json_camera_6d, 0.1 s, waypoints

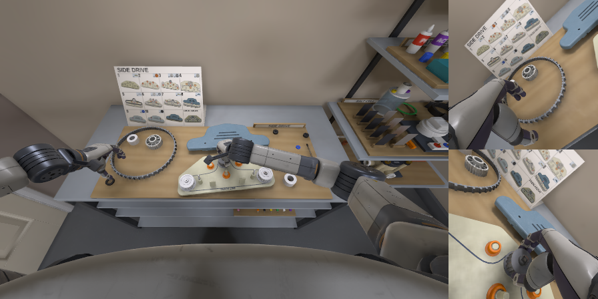R -1 42 722, -1 58 81, -35 -77 54, 42, tips 15 18 124, 24 75 125, 6 75 125, -10 43 56, -22 42 51. L -400 60 602, 0 58 82, -10 81 -57, 72, tips 15 -4 124, 24 -90 126, 7 -90 126, -10 -40 66, -21 -39 59. Base. Head 0 54. Camera 675, 0 -58 -81
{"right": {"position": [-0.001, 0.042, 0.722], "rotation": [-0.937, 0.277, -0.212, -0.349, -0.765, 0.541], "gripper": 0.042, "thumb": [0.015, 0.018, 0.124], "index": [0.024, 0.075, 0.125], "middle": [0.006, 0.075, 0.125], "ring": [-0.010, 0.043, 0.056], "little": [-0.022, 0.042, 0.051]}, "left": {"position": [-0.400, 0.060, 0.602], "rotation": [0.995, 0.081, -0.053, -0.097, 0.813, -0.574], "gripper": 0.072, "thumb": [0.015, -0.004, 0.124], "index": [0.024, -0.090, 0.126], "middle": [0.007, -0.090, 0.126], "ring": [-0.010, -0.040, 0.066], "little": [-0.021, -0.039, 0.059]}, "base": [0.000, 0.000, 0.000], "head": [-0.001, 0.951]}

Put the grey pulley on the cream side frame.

{"right": {"position": [-0.002, 0.042, 0.721], "rotation": [-0.937, 0.281, -0.206, -0.349, -0.764, 0.543], "gripper": 0.028, "thumb": [0.016, 0.029, 0.122], "index": [0.023, 0.069, 0.124], "middle": [0.006, 0.070, 0.124], "ring": [-0.010, 0.044, 0.055], "little": [-0.022, 0.042, 0.051]}, "left": {"position": [-0.398, 0.053, 0.608], "rotation": [0.995, 0.081, -0.053, -0.097, 0.813, -0.574], "gripper": 0.081, "thumb": [0.015, 0.004, 0.124], "index": [0.023, -0.098, 0.126], "middle": [0.007, -0.098, 0.126], "ring": [-0.010, -0.040, 0.066], "little": [-0.021, -0.039, 0.059]}, "base": [0.000, 0.000, -0.001], "head": [-0.003, 0.950]}
